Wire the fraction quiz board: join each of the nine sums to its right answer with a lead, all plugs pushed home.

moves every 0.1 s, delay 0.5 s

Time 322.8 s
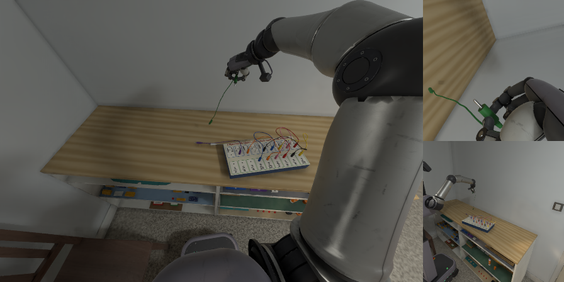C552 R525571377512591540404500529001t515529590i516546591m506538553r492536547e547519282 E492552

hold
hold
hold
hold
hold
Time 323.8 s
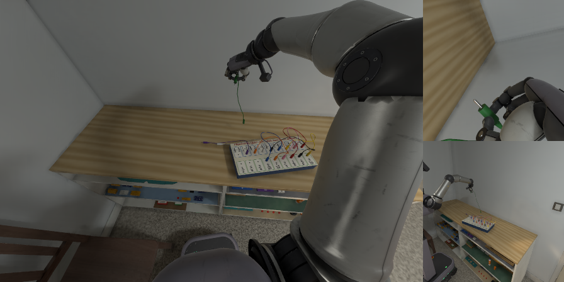C552 R524571377512591540404500529001t515529590i516546591m506538553r492536547e546519282 E492552

hold
hold
hold
hold
R489498492498501502500
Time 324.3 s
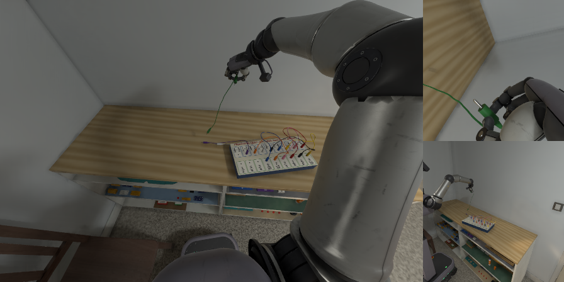C552 R524571377512591540404500529001t515528590i516546591m506538553r492536547e546519282 E492552

R478498485495502504500
R464497475491503506500
R453496468488503507500
R447496463487502508500
R444497461487501507500
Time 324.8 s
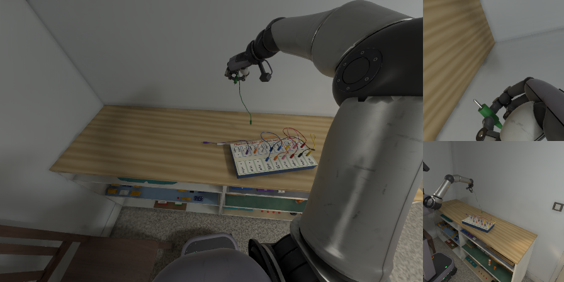C552 R524571377512591540404500529001t515528590i516546591m506538553r492536547e546519282 E492552

R444499461488500506500e476491484
R443502461488499505500e475493486
R444508461488497504500e475496489
R444514462488495502500
R448523464488493500500
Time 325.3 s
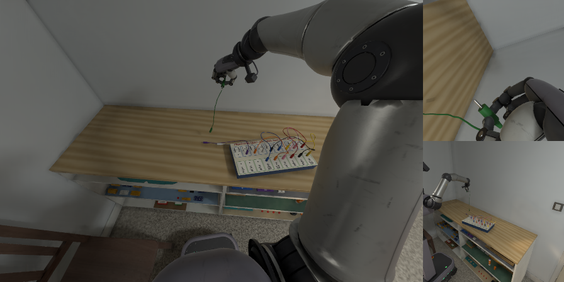C552 R510571367505596528406496533001t515529590i516546591m506538553r492536547e541515278 E492552

R456531467489493498500
R482540477490497496500
R510545488492503494500
R535544500497508493500
R549540506503511491500e506500502
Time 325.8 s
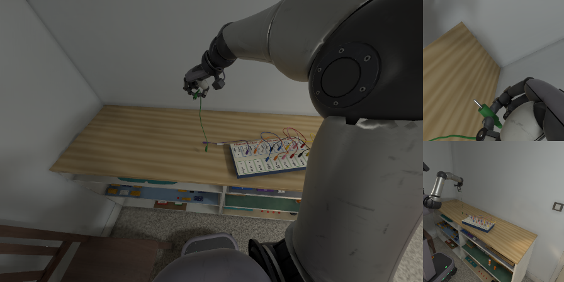C552 R486573350498599511405495531001t515529590i516546591m506538553r492536547e531513272 E492552

R554537509510511489500e506497497
R555536508515510486500
R554538506520507484500
R553541504523504482500
R552544502525500482500
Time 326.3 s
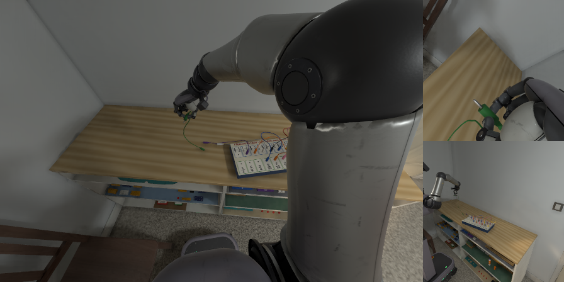C552 R481589341504600498405505530001t515528590i516546591m506538553r492536547e527515275 E492552

R551546499527497481500
R549549497528494482500
R547550497529492484500
R543552500532490488500
R539553503536490492500
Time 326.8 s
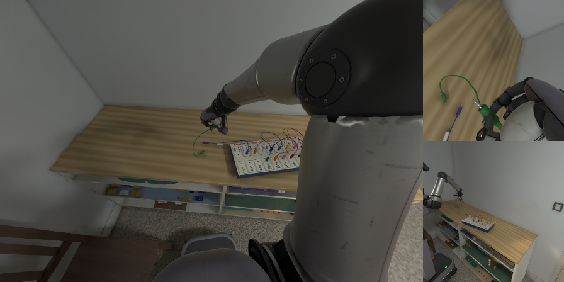C552 R505606346524595518411514544001t515528590i516546591m506538553r492536547e532514274 E492552

R532550506537491497500
R525544507535492500500
R518536507527494501500
R512528507517496501500
R506517504509498500500
